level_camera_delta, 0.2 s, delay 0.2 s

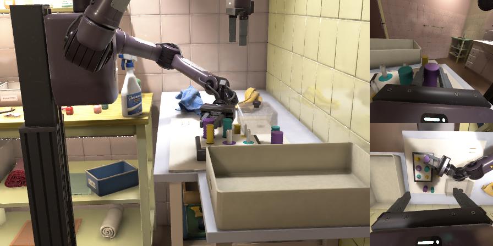R 157 108 1250, 0 100 0, -13 0 99, 110. L 69 365 1222, -36 13 -93, -93 0 36, 34. Base. Camera 457, -1 28 96, 100 2 0

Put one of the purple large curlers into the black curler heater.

R500500500500500500500 L500501500500500500515 B500500500
